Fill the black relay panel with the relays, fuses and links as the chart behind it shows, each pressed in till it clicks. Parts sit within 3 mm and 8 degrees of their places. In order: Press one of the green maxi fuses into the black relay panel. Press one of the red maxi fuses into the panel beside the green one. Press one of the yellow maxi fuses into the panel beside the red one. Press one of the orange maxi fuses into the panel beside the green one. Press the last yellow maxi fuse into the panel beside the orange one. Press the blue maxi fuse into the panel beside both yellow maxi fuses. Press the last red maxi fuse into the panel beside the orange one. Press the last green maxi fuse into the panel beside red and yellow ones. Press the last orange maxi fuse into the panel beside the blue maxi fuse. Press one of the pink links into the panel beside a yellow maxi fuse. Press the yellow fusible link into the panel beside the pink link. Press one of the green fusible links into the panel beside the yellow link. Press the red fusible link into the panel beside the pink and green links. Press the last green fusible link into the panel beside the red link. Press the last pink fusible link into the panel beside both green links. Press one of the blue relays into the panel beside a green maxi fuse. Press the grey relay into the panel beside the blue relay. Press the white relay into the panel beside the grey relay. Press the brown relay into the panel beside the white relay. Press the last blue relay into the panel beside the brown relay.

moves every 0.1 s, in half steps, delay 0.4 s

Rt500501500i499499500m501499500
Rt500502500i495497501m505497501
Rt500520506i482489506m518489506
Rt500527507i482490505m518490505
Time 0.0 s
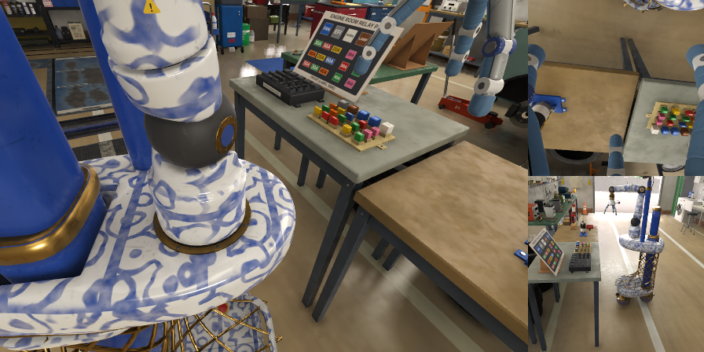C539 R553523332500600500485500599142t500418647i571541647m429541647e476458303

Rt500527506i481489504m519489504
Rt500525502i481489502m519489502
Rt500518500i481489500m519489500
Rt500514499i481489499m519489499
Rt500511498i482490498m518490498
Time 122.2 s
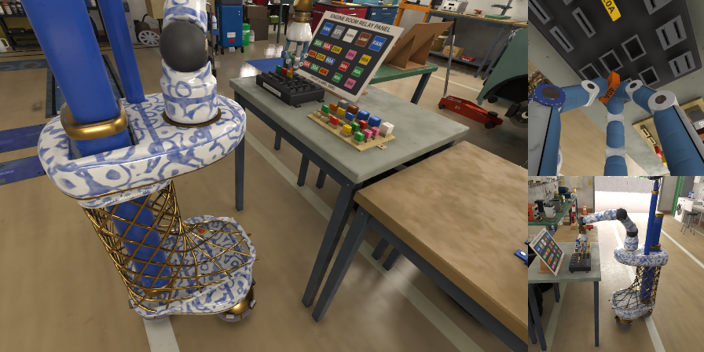C539 R534571505501600500589499453002t500483645i505502646m495502646e459490482

R481498531501472502500
R483500529500472500500e493506504
R483500529500470500500
R481500531500470500500
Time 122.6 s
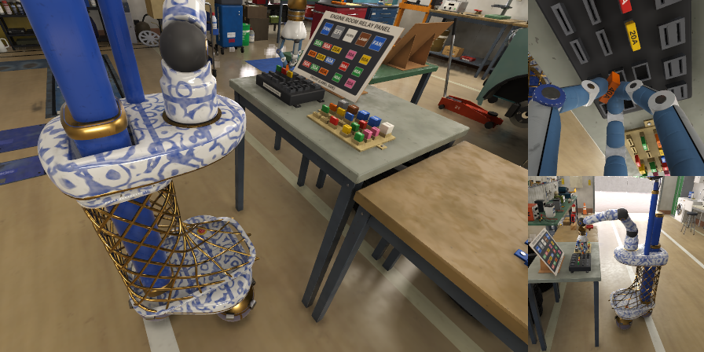C539 R530571512501600500597499474002t500483645i505502646m495502646e457489482

R483498529500470500500
R483500529500470500500
R482500532501470502500
R481500531501472502500
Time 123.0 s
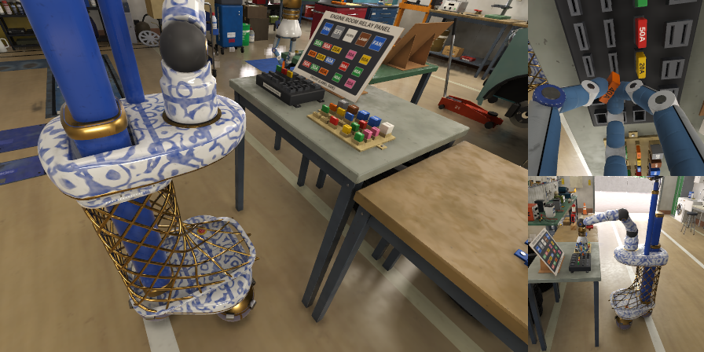C539 R526571518501600500600499497002t500483645i505502646m495502646e456490482

R483498529502472499500
R483498529502470499500
R483500529500470500500e497508507
R483500529500472500500e498510508
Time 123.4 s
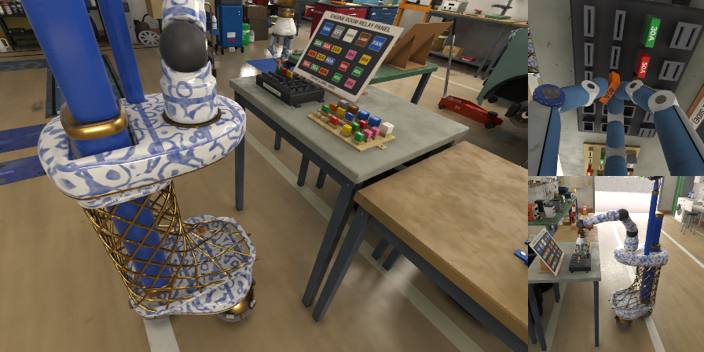C539 R522571525501600500598499519002t500483645i505502646m495502646e456490482

R483500529501472502500e499508506
R485500526501476502500e502506503
R491500515500486500500
hold
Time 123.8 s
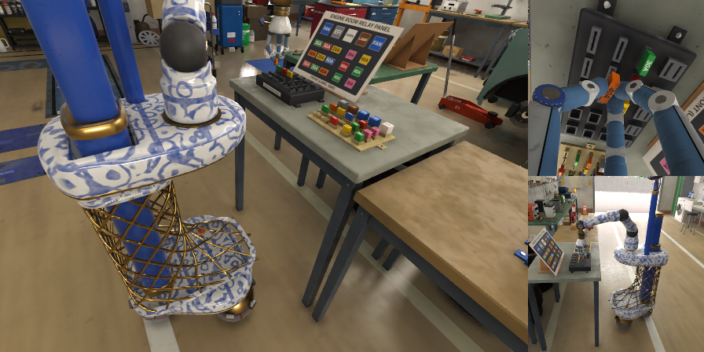C539 R518571532501600500591499540002t500483645i505502646m495502646e455491483

R500500500
hold
hold
R500508500
